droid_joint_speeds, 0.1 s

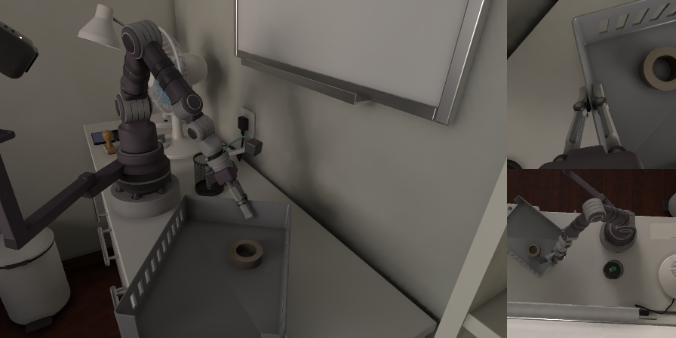R joints 42 30 21 121 -3 3 -37, 301 -92 93, 50 0 -87, 16 -98 9, 3. Camera 465 -639 475, -24 86 -45, 96 28 2

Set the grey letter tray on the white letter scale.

[0.48, 0.29, -0.29, -0.54, -0.64, 0.69, -1.08, 1.00]
